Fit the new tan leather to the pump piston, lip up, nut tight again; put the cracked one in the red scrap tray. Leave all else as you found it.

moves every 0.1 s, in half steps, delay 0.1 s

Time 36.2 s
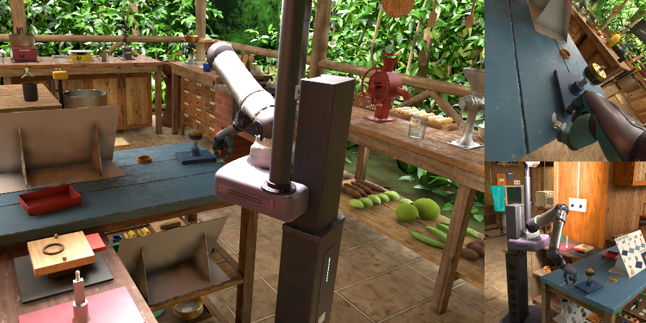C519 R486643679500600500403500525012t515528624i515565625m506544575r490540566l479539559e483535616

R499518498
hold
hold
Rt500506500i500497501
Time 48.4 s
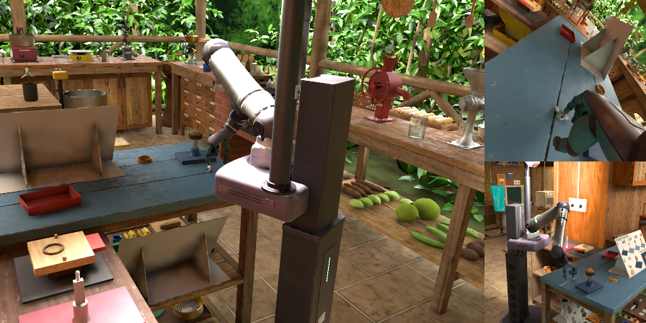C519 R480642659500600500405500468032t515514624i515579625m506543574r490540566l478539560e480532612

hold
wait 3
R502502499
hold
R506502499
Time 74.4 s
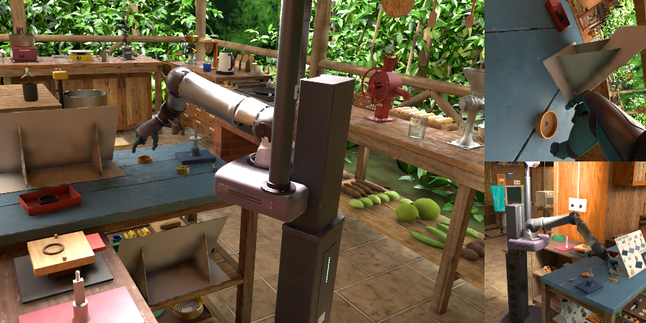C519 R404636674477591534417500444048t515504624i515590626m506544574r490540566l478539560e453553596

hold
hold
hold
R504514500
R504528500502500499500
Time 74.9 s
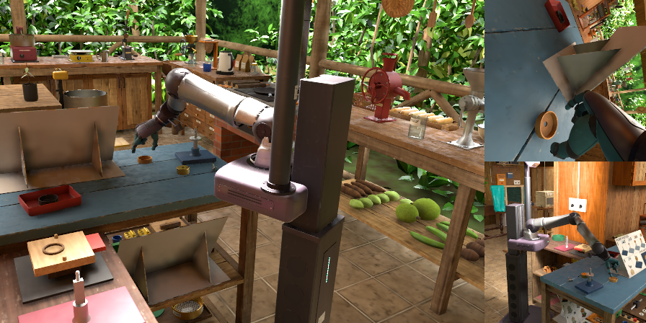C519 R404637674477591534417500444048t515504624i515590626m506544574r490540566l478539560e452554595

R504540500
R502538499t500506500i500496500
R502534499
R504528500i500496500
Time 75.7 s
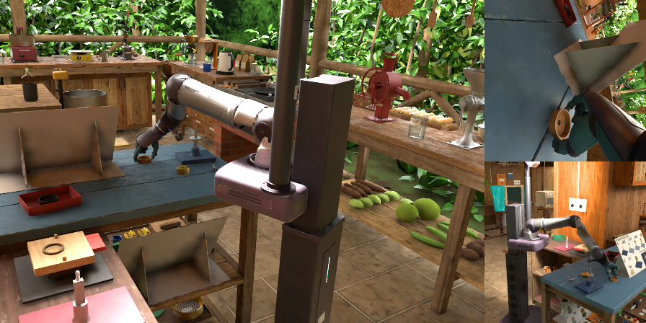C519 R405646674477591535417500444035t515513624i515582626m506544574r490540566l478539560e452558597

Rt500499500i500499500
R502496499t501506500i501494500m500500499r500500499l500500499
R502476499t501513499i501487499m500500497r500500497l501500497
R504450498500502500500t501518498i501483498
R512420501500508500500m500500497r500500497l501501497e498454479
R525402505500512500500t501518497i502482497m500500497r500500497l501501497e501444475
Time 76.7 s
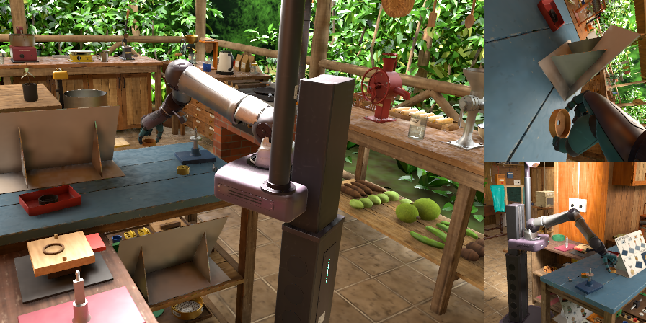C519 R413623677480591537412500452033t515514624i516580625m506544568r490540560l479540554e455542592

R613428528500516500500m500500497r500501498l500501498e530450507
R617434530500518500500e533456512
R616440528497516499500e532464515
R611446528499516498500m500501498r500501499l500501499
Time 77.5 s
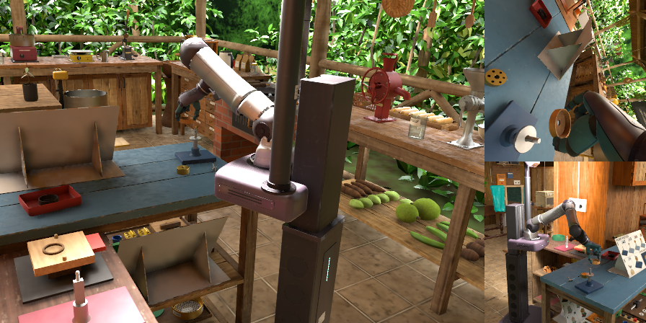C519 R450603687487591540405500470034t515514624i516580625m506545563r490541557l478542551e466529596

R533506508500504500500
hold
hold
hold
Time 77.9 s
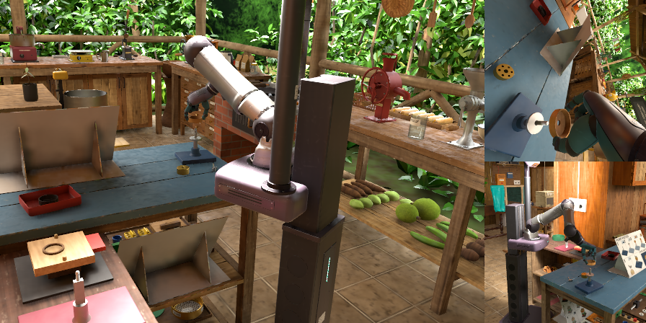C519 R456604688488591540404500472034t515514624i516580625m506545563r490542556l478542551e467529598

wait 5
R504514498e493514504
R504528498
R504534498
R504530498
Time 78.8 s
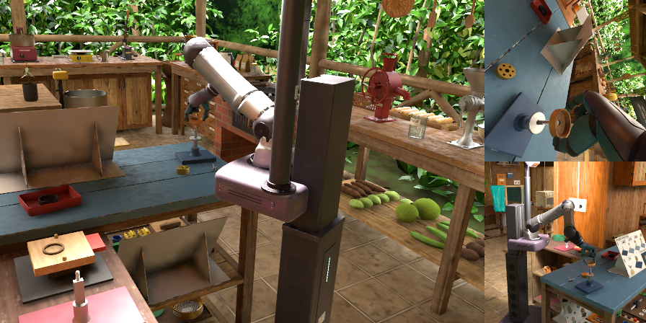C519 R456607688488591540404500472034t515514624i516580625m506545563r490542556l478542551e466531599

R504524498
R502518499
R502512499
R502510499
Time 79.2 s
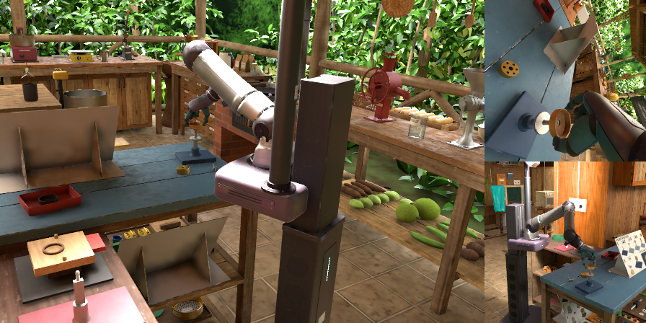C519 R456611688488591540404500472034t515514624i516580625m506545563r490542556l478542551e466533600

R502510499
R501512497
hold
hold
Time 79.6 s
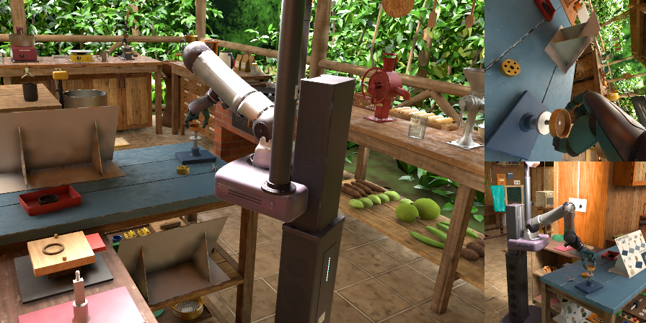C519 R456613688488591540404500472034t515514624i516580625m506545563r490542556l478542551e466533600

hold
R502498499
hold
R502500499
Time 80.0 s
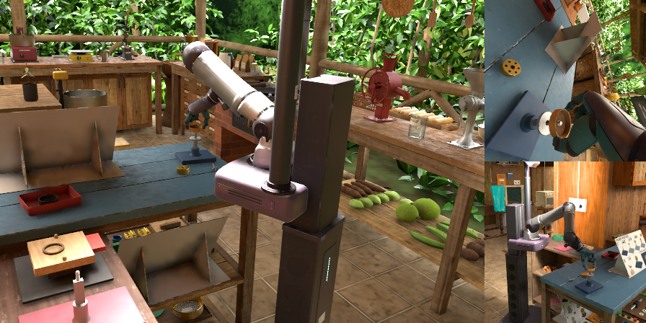C519 R456614688488591540404500472034t515514624i516580625m506545563r490542556l478542551e466533600

R502510499
R502522499
R502530499
R501532497e493522508
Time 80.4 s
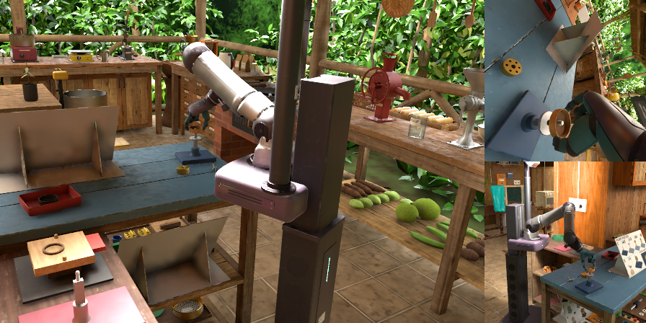C519 R456616688488591540404500472034t515514624i516580625m506545563r490542556l478542551e465535601

R501528497
R501524497t501514498i501487498r500501500
R502514499t500505500i500496500
R502506499t500499500i500501500r500499500
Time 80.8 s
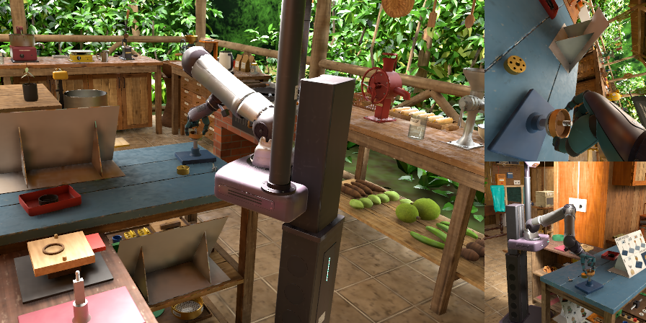C519 R456621688488591540404500472034t515514624i516581625m506545563r490542556l478542551e465537602

Rt500497500i500503500r500499500
Rt500495500i500504500
Rt500490500i500508500m500499505r500500503l500499501
Rt500493500i500506500m500498507r500499504l501498505
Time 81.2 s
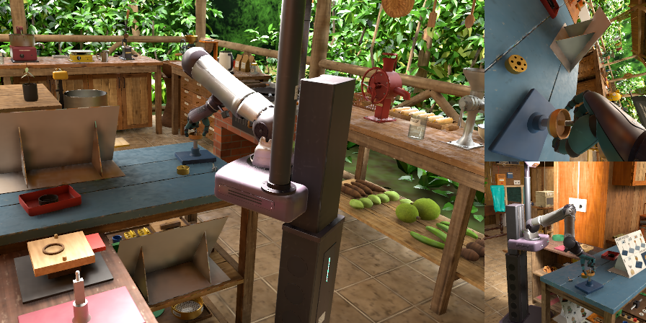C519 R456622688488591540404500472040t515510624i515585625m506545563r490541556l478542551e465538602

Ri500503500m500498508r500499507l500499504
Rm500500506l500499503
Rm500501504r500500504l500500502
Rr500500502
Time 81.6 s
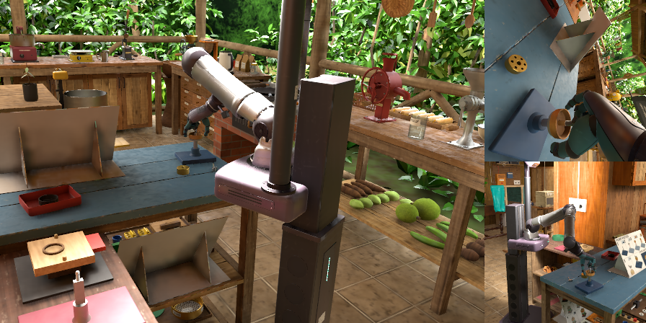C519 R456622688488591540404500472047t515504624i515590625m506543572r490540563l478540555e465538602

Rm500500502r500500502l500500502
hold
Rl500500502
R502496499
R502478499m499501502l501500501
R502458499t500505500i500495500m499501501l501499501
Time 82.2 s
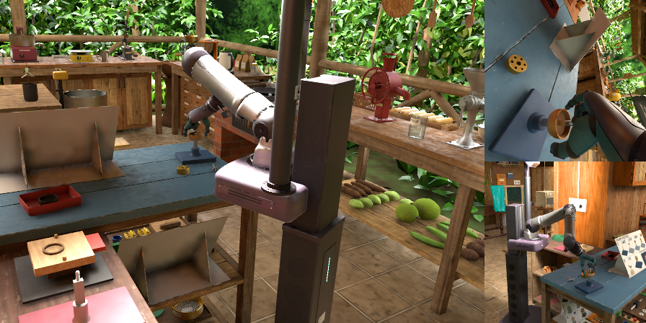C519 R456621688488591540404500472047t515504624i515589625m506543574r490540566l478540559e465537602

R501440497m500500499
R501436493500498500500t500512500i500489500m501500497r500500498l500500498e503472483
R494444471500496500500t500503500i500497500m500500499r500500501l501500500e496470471
R491460446499492498500t500499500i500502500m500500501r500500501l500500501e488468459
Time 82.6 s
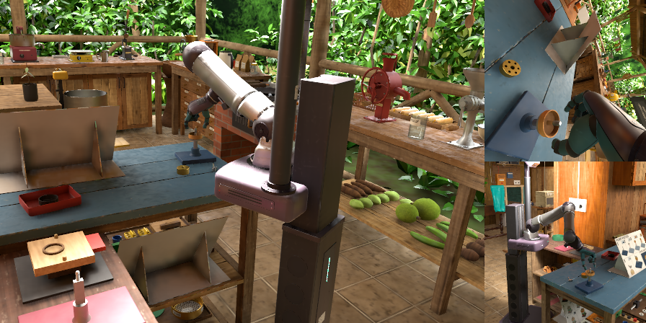C519 R456611687488591540404500471034t515513624i515580626m506544573r490540565l479539558e465532598

R483496419497488499500r500500501l500500501e480472447
R480528400497486499500e474480446
R478556392497486499500e471490448
R477568393497486499500e471498452
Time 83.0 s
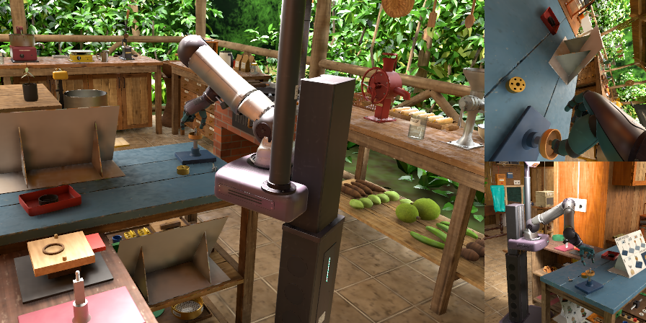C519 R452613671485591538407500464040t515509624i515585626m506544574r490540566l479539559e461527589

R480570400500486500500e473504460
R482570408500486500500e476510465
R486566420499488498500e478514475
R488562432497490499500e480518483
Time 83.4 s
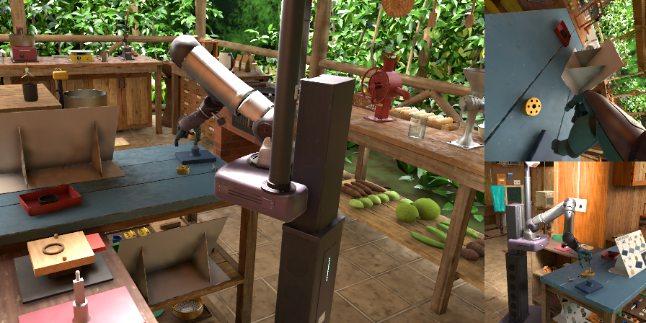C519 R449626655483591537410500456041t515509624i515585626m506544574r490540566l479539559e457528582

R491554451497492499500e483520493
R494546467498494501500e487522500
R498530483
hold
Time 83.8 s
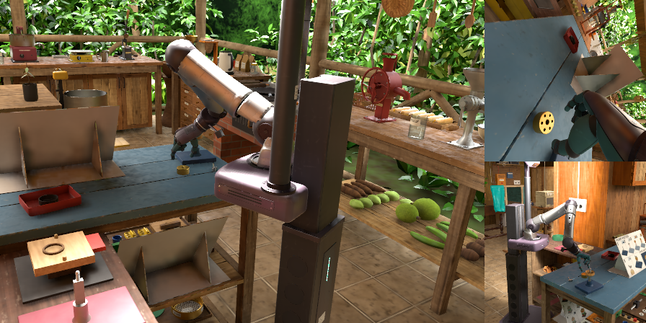C519 R447634648481592535412500453041t515509624i515585626m506544574r490540566l479539559e455532581

hold
hold
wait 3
R504514498
R504528498
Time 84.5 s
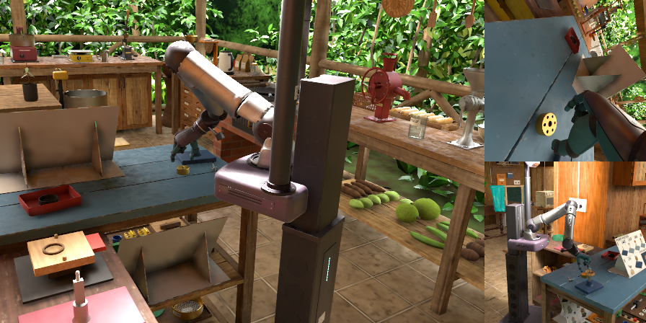C519 R447635648481592535412500453041t515509624i515585626m506544574r490540566l479539559e454532582

R505538497
R504538498t500506500i500495500
R504534498
R502528499
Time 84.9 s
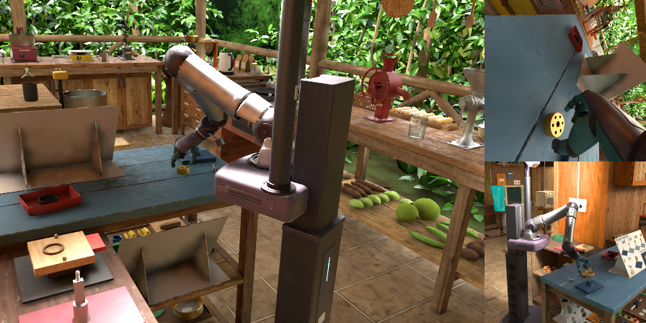C519 R448642647481592535412500453035t515513624i515581626m506544574r490540566l479539559e454536585

R502518499t500504500i500495500
Ri500495500
Rt500498500i500495500
Ri499495500
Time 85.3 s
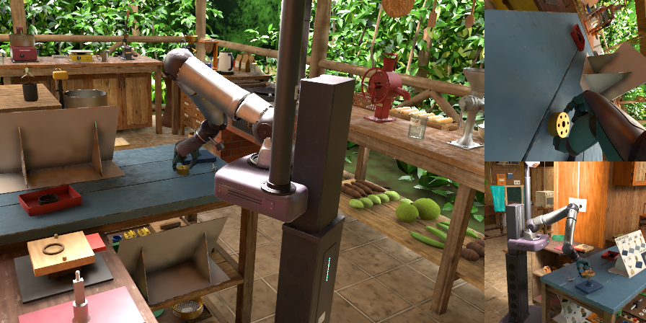C519 R448644647481592535412500453030t515515624i515576626m506544574r490540566l479539559e453538586

Ri499495500
R502496499t500505499i500495499
R503478501t501514498i502488497m500500497r500500498l500500498
R504456503t502522496i503481495r500500497l501500497e503476483
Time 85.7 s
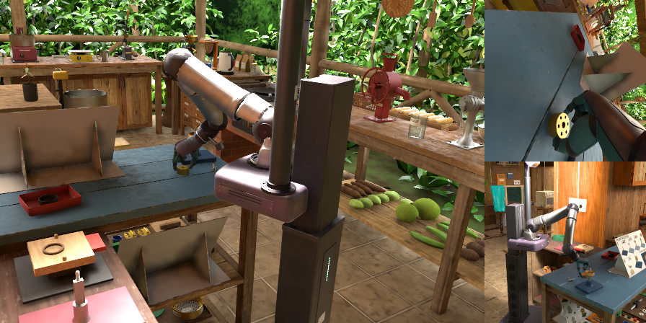C519 R448644647481592535412500453029t515515624i515573625m506544574r490540566l478539559e453537585

R505430513500504500500t501522496i502480495m500500497r500500497e509462478
R507412523500508500500t501523496i502479495m500500497r500500497l501501497e516454478
R511402544500510500500m500500497r500500497e523454488
R515398560500510500500m500500497r500500497l500500498e527460500
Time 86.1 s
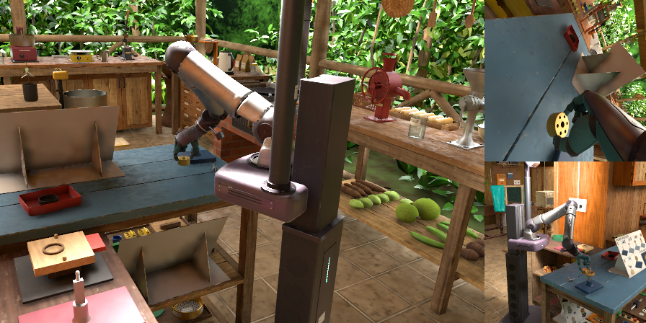C519 R448630651482592536410500456027t516516624i515573625m506544569r490540562l479540555e456530582

R519400576500512500500m500500497r500500497l500500498e527470513
R518404583500512500500e527478522
R520408587500512500500m500500497r500501497l500501498e528486528
R521412588500512500500e528490533
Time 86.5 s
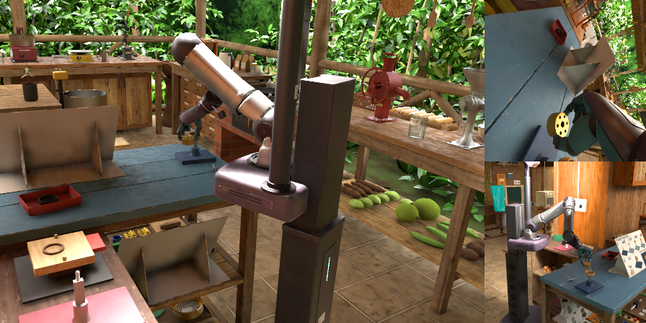C519 R451616663485592537408500462027t516516624i515573625m506544567r490540559l479540553e459526584

R521418586502512499500m500500497l500501498e525496536
R520426582503510501500e525500539
R517442577503510501500m500501498r499501499l500501499e524508542
R516462571501508502500e521516545
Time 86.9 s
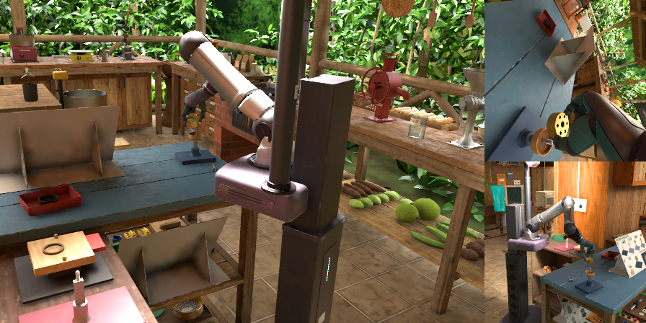C519 R454601680488592538405500468027t516516624i515573625m506544563r490541557l478541551e465525592

R513492552500506500500
R510516533500504500500r500502499
R506520515
hold
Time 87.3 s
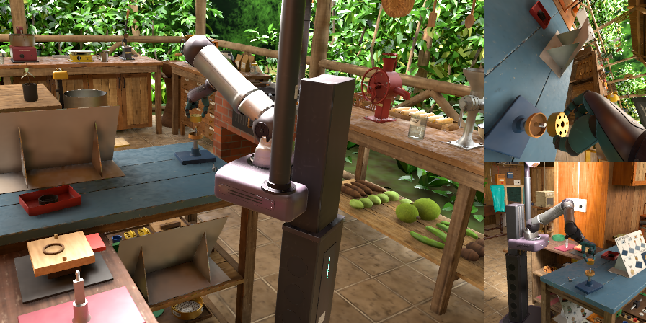C519 R456602688489592538404500471028t516516624i515573625m506545563r490543556l478542551e467529598

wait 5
R501496497
hold
hold
R501498497
hold
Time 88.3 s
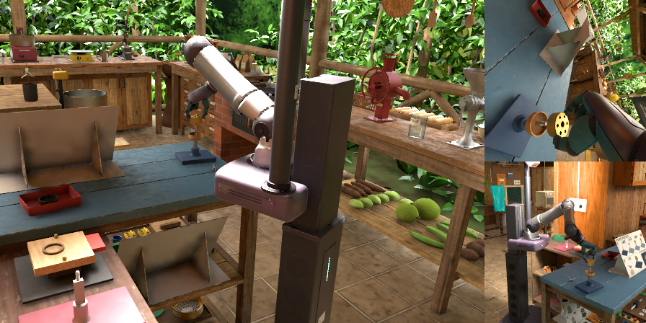C519 R456602688489592538404500471028t516516624i515573625m506545563r490543556l478542551e467529598

hold
R499510498
R497524499
R497532499
R500528500
R502520499
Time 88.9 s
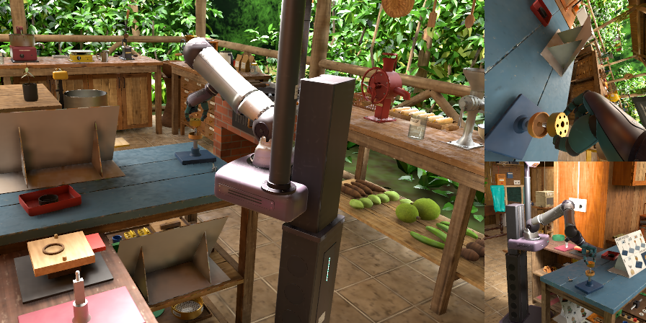C519 R455607688489592538404500471028t516516624i515573625m506545563r490543556l478542551e466531599

R501514497
R501510497
R501510497
R501512497
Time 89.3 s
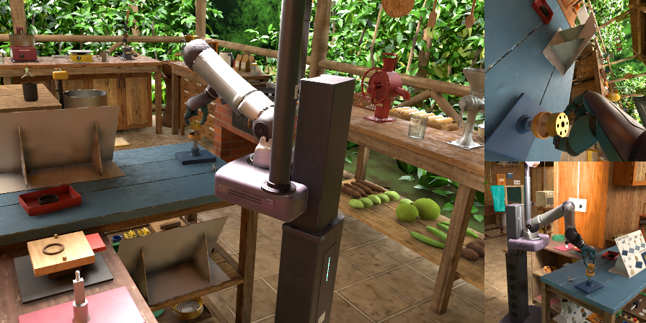C519 R455609688489592538404500471028t515516624i515573625m506545563r490543556l478542551e466532599

R502514499
R502514499
hold
hold
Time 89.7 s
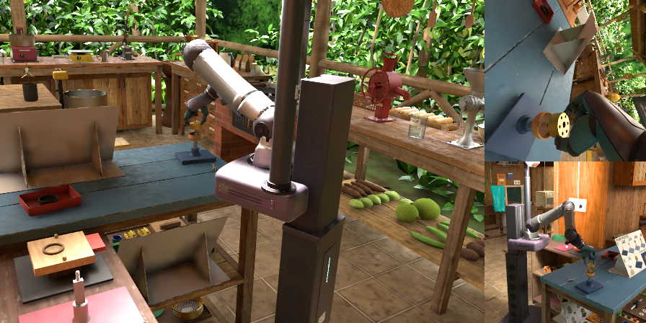C519 R455610688489591539404500471028t512517624i514573625m506545563r490543556l478542551e466532599

hold
Rt507521497
hold
R501492497
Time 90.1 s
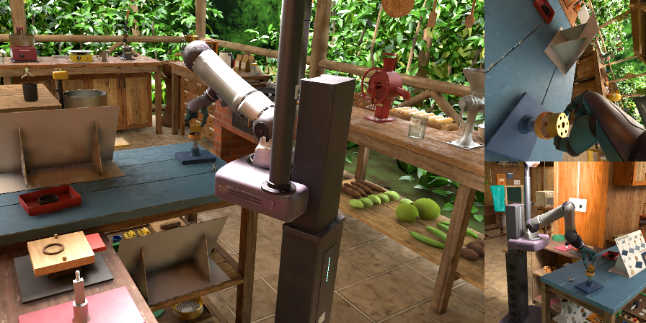C519 R455612688489592538404500471028t516515624i515572625m506545563r490543556l478542551e466533600

R503488496t501523495
R503480496e497498495
R504472498
R504464498
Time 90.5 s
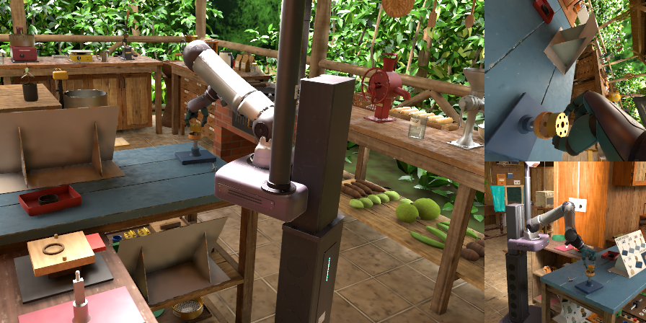C519 R455610688489592538404500471028t516516624i515572625m506545563r490543556l478542551e466532599

R504462498
R504462498
R505466497
R504476498t499522495
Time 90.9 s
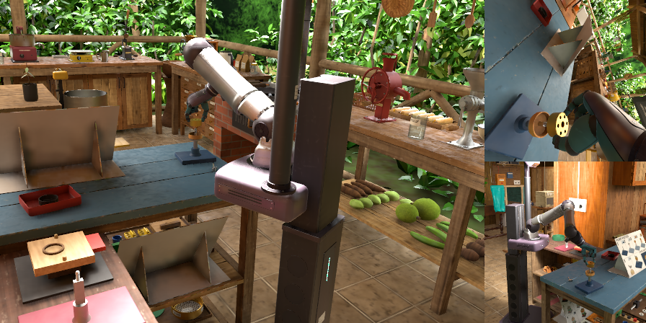C519 R455604688489592538404500471028t516516624i515573625m506545563r490543556l478542551e467529598

R503486496
hold
hold
hold
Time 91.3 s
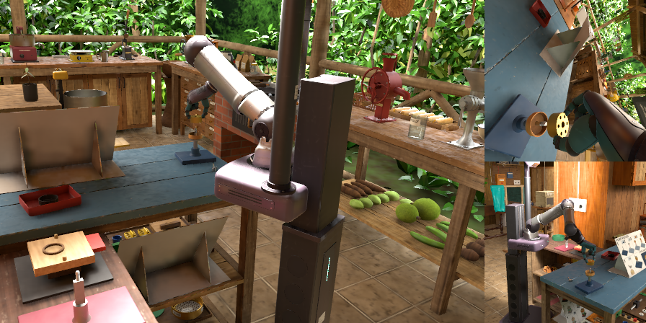C519 R456602688489592538404500471028t515516624i515573625m506545563r490543556l478542551e467528598

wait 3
R502512499505502504500
R501526497506502508500
R501532497507500510500e495514507
R501528497
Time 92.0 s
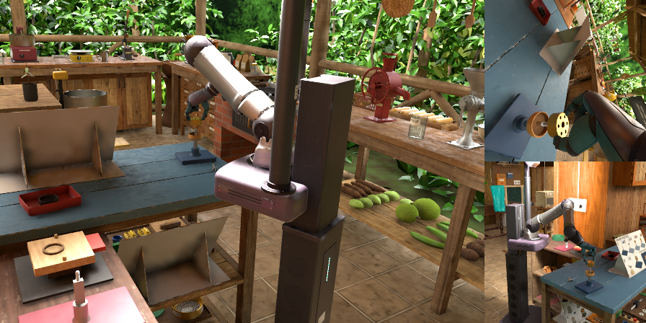C519 R455606688486590541404498472028t515516624i515573625m506545563r490543556l478542551e467529598

R501520497
R501514497501500502500
R504512498
R504510498
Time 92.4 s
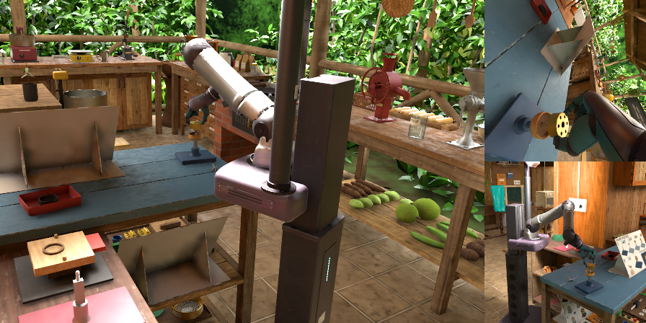C519 R455610688484590542404496472028t515516624i515572625m506545563r490543556l478542551e466531599

R502510499
R501508497
R501506497t502522496
hold
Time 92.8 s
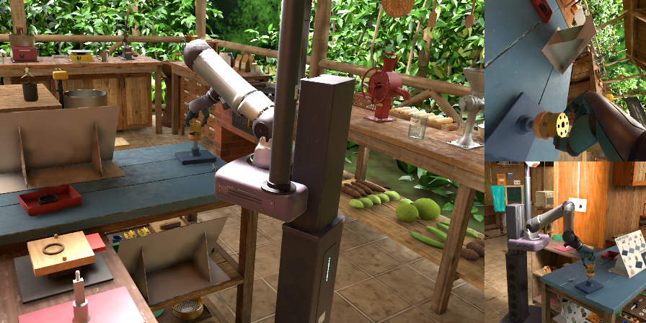C519 R455612688484590542404496472028t515516624i515573625m506545563r490543556l478542551e466532600

hold
hold
R502506499
R502516499
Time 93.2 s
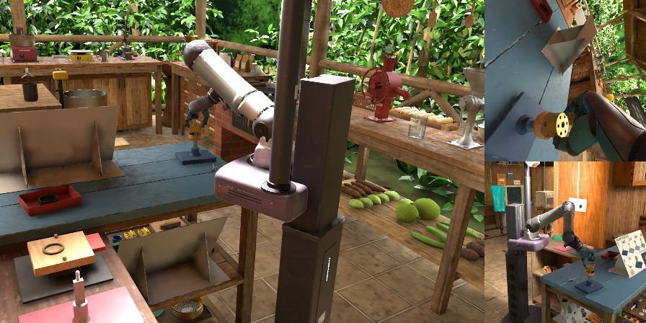C519 R455612688484590542404496472028t515516624i515572625m506545563r490543556l478542551e466532600

R502524499
R501526497
R501524497
R501522497t501517497i502484496
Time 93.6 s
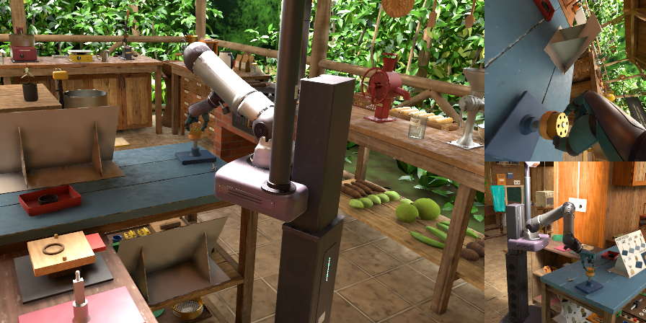C519 R455617688484590542404496472028t515516624i515572625m506545563r490543556l478542551e466534601

Rt500506499i501495499
Rt500499500i500501500
Rt500497500i500503500
Rt501495500i500505500
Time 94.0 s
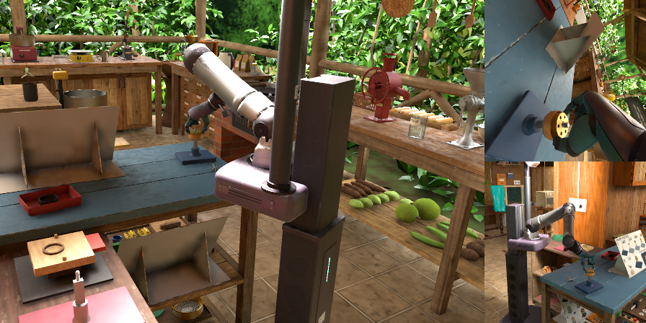C519 R455619688484589542404496472031t515514624i515575625m506545563r490543556l478542551e466535602

Rt500491500i500511500m500499505r500498504l500498504
Ri500509500m500499506l500499503
R502500499t500496500i500505500m500500506r500498507l501498506
Rt500502500m500500506r500500504l501500503
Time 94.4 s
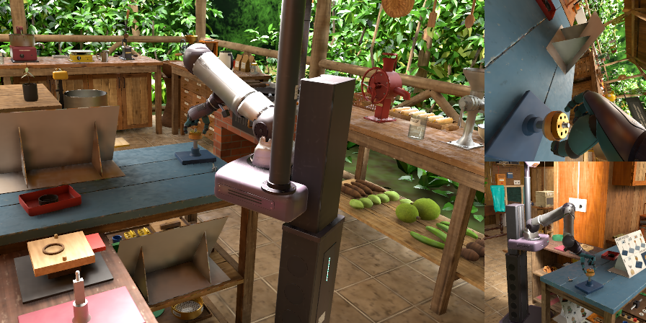C519 R455619688484590542404496472044t515506624i515584625m506544568r490541560l478540555e466535602

Rm500500505r500500504l500500503
Rt500503500m500500504r500500502l500500502
Rm500500502r500500502
Rr500500502
Rl501500501
R502496499r500499501
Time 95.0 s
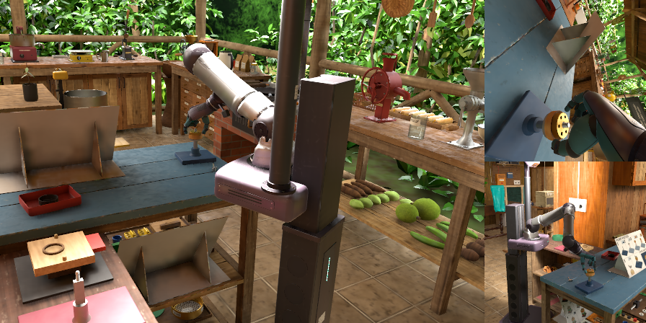C519 R455619688484590542404496472040t515509624i515584625m506544574r490541566l478540559e466535602

R502478499l500499501e497496495
R503458496t500506500i500494500e501484488
R508444489496504500500t500512500i500488500e502474481
R515442477491510500500i500489500
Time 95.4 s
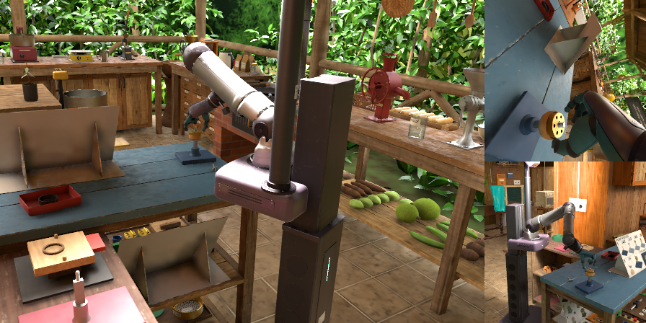C519 R456613687484590541404496472032t515514624i515579626m506544574r490540566l478539560e466532600

R534458453484518499500t500503500i500497500l501500500
R550476432479524498500t500509498i501491498m500500498r500501498l501501498
R564496415474530498500t500502500i500498500m500500501r500501500l501500500e498462456
R568510409471532497500t501505499i501492499m500500499r500500499l500500499e496470462
